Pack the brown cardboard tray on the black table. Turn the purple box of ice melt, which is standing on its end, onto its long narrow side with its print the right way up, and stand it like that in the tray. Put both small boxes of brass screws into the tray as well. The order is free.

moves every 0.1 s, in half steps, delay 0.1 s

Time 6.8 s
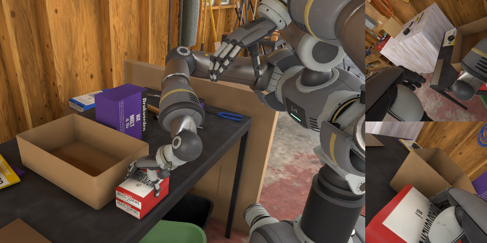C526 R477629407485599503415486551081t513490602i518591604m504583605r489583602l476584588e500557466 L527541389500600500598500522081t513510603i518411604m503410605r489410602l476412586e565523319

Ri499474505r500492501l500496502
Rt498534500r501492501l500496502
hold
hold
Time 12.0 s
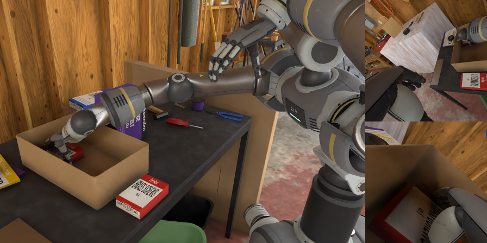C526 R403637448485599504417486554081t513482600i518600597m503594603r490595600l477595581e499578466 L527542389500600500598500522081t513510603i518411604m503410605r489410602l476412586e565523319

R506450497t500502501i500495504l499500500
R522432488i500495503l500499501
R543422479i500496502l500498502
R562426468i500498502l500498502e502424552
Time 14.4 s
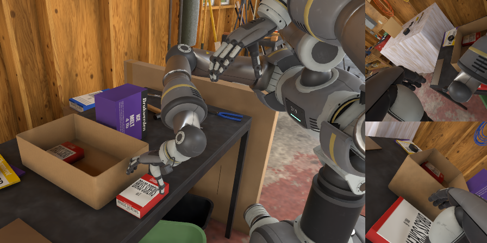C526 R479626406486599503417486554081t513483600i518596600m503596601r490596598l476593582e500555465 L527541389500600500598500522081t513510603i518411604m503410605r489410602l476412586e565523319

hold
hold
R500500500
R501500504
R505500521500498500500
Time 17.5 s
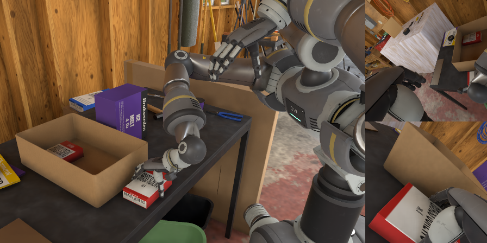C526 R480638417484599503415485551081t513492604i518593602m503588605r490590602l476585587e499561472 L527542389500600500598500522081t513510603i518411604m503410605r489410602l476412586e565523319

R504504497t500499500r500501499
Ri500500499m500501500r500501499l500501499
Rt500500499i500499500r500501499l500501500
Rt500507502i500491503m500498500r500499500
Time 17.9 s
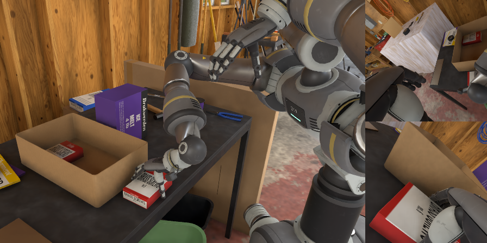C526 R481638417485599503415485551081t513489603i518595601m503591605r490592601l476587586e499561472 L527542389500600500598500522081t513510603i518411604m503410605r489410602l476412586e565523319

Rt500523504i499484506m500493501r500498501l500497502
Rt501539502i499476506m500488501r500496501
Rt501542500i499474506m500487501r500495502
Rt501539499i499472506m500486501r500494502
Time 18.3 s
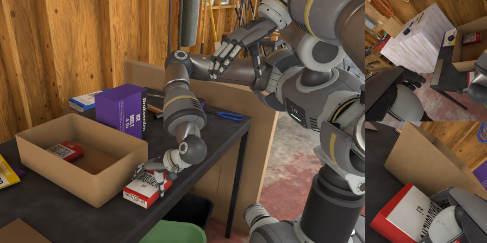C526 R481638416485599503415485551081t513497605i518593602m503590605r490591601l476586587e499561472 L527541389500600500598500522081t513510603i518411604m503410605r489410602l476412586e565523319

Rt501537499r500494502
Rr500493502l500498501
Rm500486501
hold
R500502500
R504486497
R507466495
R505444491
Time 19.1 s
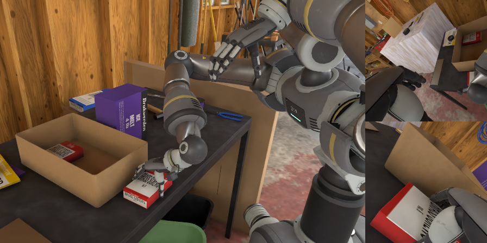C526 R481637416485599503415486550081t513497605i517593602m503589605r489590602l476586587e499561472 L527542389500600500598500522081t513510603i518411604m503410605r489410602l476412586e565523319

R500428488500502500500r501492502
R497416482
R493408479500502500500e511444494
R487404480500504500500
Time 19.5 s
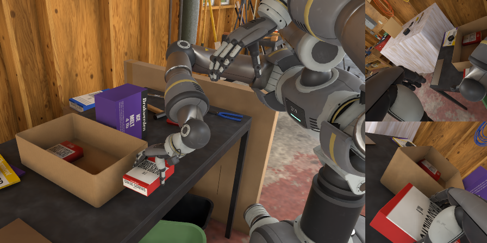C526 R482622413485599503415486551081t514496605i517593603m503589605r489590602l476585587e500552473 L527541389500600500598500522081t513510603i518411604m503410605r489410602l476412586e565523319

R476408488
R448436506500502500500t499538499m501487501r501493502
R421468527500502500500
R409490537500502500500
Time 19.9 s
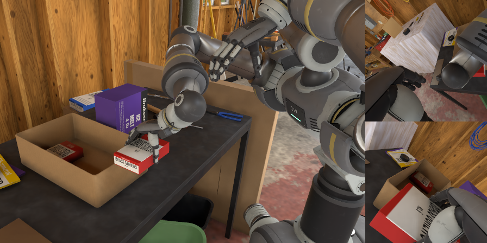C526 R475604412485599503416486553081t514496605i517593603m503589605r489590602l476585587e502542474 L527541389500600500598500522081t513510603i518411604m503411605r489410602l476412586e565523319

R407496541500502500500
R407498541500502500500
R407498541500502500500
R407502541500502502500
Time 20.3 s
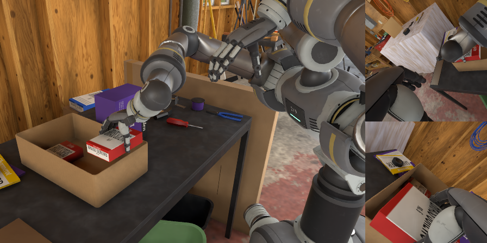C526 R455602420486599503417487555081t514496605i517593603m503589606r489590602l476585587e502544481 L527541389500600500598500522081t513510603i518411604m503411605r489410602l476412586e565523319

R409504541500502502500t498538499i500473505r501494501
R415508538
R422514533500502500500
R441516524
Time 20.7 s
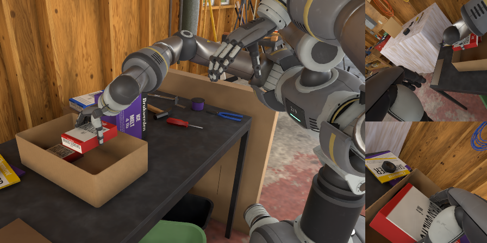C526 R435604430486599504418486556081t513496605i518592603m503588606r490590602l476585587e501548482 L527542389500600500598500522081t513510603i518411604m503410605r489410602l476412586e565523319

R462514514i500475505r500493502l499500500
R481506507
hold
hold
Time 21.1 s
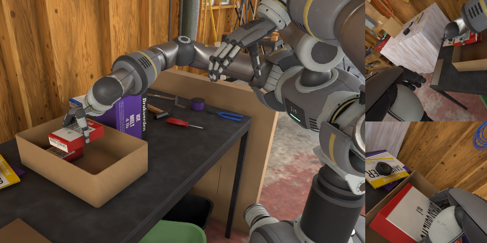C526 R426606434486599504418487556081t512496605i518592603m503588606r490590602l476586587e500552481 L527542389500600500598500522081t513510603i518411604m503410605r489410602l476412586e565523319

R502500500500500502500
hold
hold
R499522504500498500500
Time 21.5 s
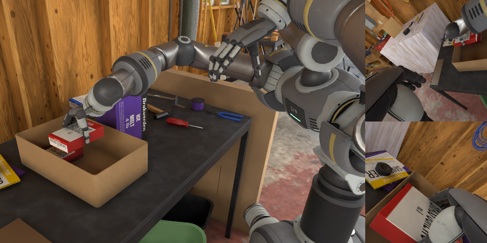C526 R426607434485599504418486556081t512496605i518592603m503588606r490590602l476586587e500552481 L527542389500600500598500522081t513510603i518411604m503410605r489410602l476412586e565523319

R497552509500496500500
R497580507
R498592502500498500500
R500590500e494542487
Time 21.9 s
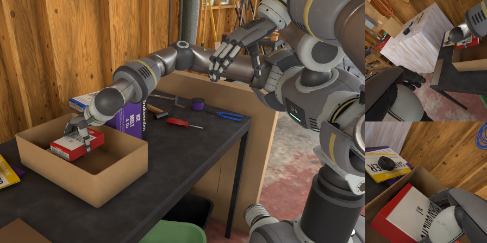C526 R426614435485599504417486555081t512496605i518592603m503588606r490590602l476586587e499557481 L527542389500600500598500522081t513510603i518411604m503410605r489410602l476412586e565523319

R500576500e496536487
R500556500e498528490
R502538500t500529501i499481505m501490501r500495501l500499501
R502518500t500510501i500494502m500497500r500498501l500499500
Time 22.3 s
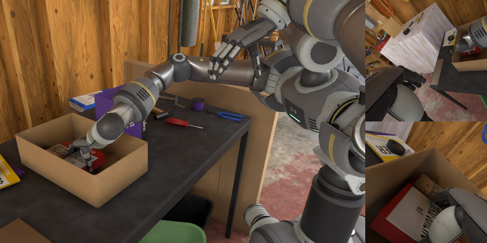C526 R425633435486599504417486554081t512496605i518592603m503588606r490590602l476586587e498565479 L527542389500600500598500522081t513510603i518411604m503410605r489410602l476412586e564523319

R500506500t500499500i500499500m500501500r500501500l500501500
R500500500i501500500
Rm500501499r500501499l500502498
R500498500t500502501i500500499m500501499r500501499l500503498
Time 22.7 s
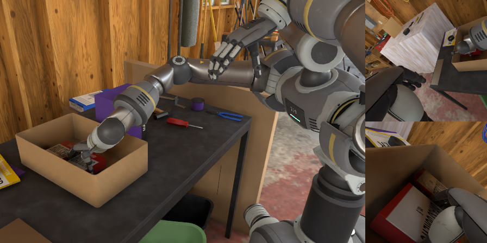C526 R426636435485599504417486554081t512491604i518594602m503590606r489592602l476586587e498567478 L527541389500600500598500522081t513510603i518411604m503410605r489410602l476412586e564523319

Rt500501500i500501498m500503498r500503498l500504497
Rt500495498i500505496m500507496r500506497l500507495
Rt500493496i499506496m500507495r500506496l500506496
Rt500492496i499504498m500504497r500503498
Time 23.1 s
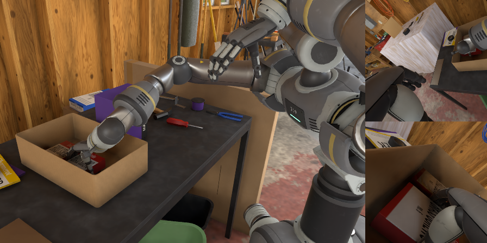C526 R426636435485599504417486554081t512489603i518596600m503594603r489595600l476590584e498567478 L527542389500600500598500522081t513510603i518411604m503410605r489410602l476412586e564523319

R500498500t500496498i500499501m500499500r500499500l500501500
R500478500t500499499i500497502m500497502r500497502l500498501
R500452502498500500500t500501500i500496503
R503426508496500501500i500497502l500500499
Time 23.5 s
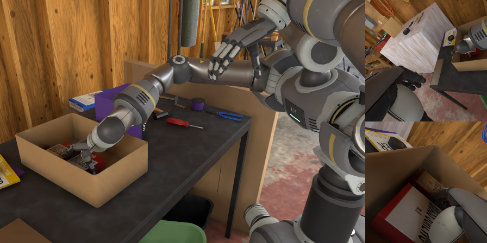C526 R425634435485599504417486554081t512483600i518598599m503596601r489597598l476593582e498566478 L527542389500600500598500522081t513510603i518411604m503410605r489410602l476412586e564523319

R507410515494500503500t500497498i500501499m500503498r500503498l500503498
R511402529489500506500t500493496i500505496m500507496r500507495l499508494
R514404538485500507500t499490494i500509493m500510493r500508495l498511490
R515404544483498507500t499491494i500509493m500510493r500508494l499508493
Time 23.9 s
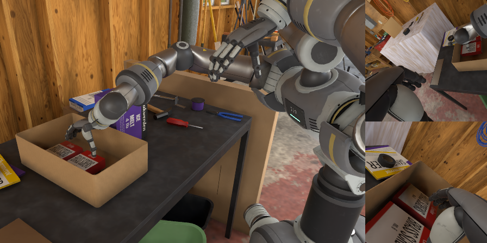C526 R427616438483598499418486555081t513481599i518598599m503598600r489598597l477594582e500555488 L527542389500600500598500522081t513510603i518411604m503410605r489410602l476412586e564523319

R515404544483498507500t501495495r500507495
R516406546483500509500t501497497l499503497
R518408550481500509500e540466573
R524416559479500509500
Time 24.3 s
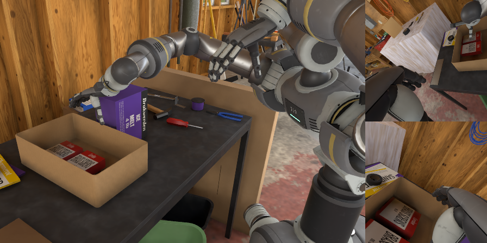C526 R430597446477597487418488556081t513472593i518606592m503608594r489607591l476601574e507547505 L527542389500600500598500522081t513510603i518411604m503411605r489410602l476412586e564523319

R529426568478500512500
R537444579476500512500
R542460586476498514500
R548476594474498514500
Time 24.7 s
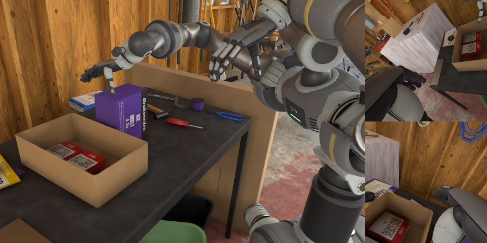C526 R437579462468590470419490558081t513472592i518607592m503608593r489608590l475603572e520545524 L527542389500600500598500522081t513510603i518411604m503410605r489410602l476412586e564523319

R550486595474500514500
R552496595474500514500
R552500595474498514500
R552500595476498514500
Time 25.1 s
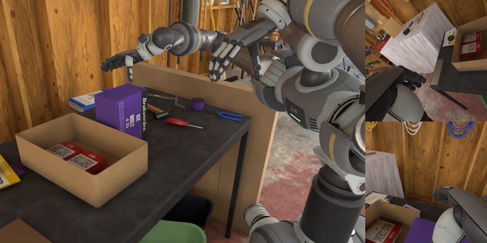C526 R446575479459580456419492559081t513472592i518607592m503608593r489608590l475603572e540556544 L527542389500600500598500522081t513510603i518411604m503410605r489410602l476412586e564523319

R550498595476500514500
R550502595474500514500
R549508591472500517500
R541526578470498517500
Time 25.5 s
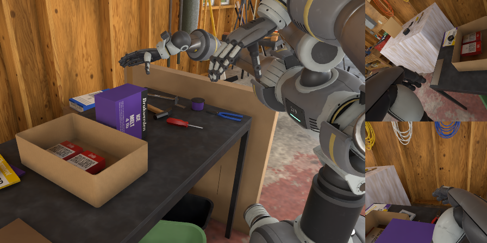C526 R459574502451563440420494560081t513472592i518607592m503608593r489608590l475603572e564570555 L527542389500600500598500522081t513510603i518411604m503410605r489410602l476412586e564523319

R530544562468496517500
R517560542468496517500e562540498
R508570527468496517500
R502578514470496517500
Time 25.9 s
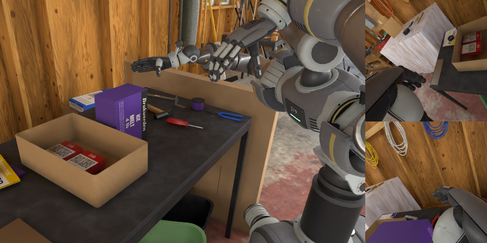C526 R466582515445540427419497559081t513472592i518607592m503608593r489608590l475603572e583580556 L527542389500600500598500522081t513510603i518411604m503410605r489410602l476412586e564523319

R499578508472496517500
R501560504478498512500
R500540502485498508500
R500520502e492482503
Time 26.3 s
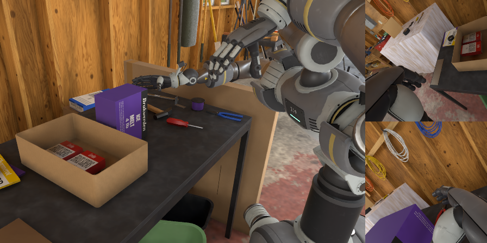C526 R466596517444520420418499557081t513472592i518607592m503608593r489608590l475603572e586582555 L527541389500600500598500522081t513510603i518411604m503410605r489410602l476412586e564523319

R500508500498500500500
hold
hold
hold
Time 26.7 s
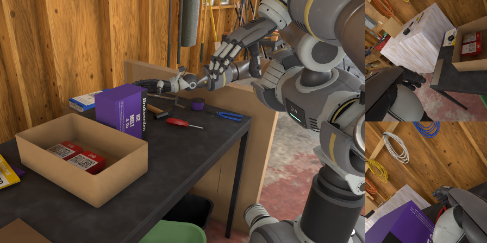C526 R466600518443514419418499557081t513472592i518607592m503608593r489608590l475603572e585581556 L527541389500600500598500522081t513510603i518411604m503411605r489410602l476412586e565523319

hold
hold
Re490480502
R498500500
Re490470504
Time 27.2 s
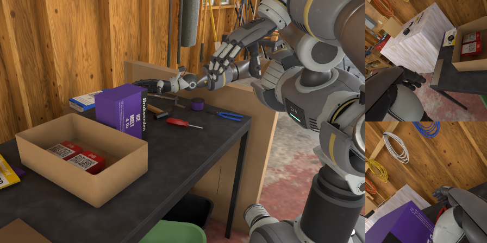C526 R466599518443514419418499557081t513472592i518607592m503608593r489608590l475603572e584579556 L527542389500600500598500522081t513510603i518411604m503410605r489410602l476412586e564523319

Re488464504
Re486466502
Re490472502
Re488476500
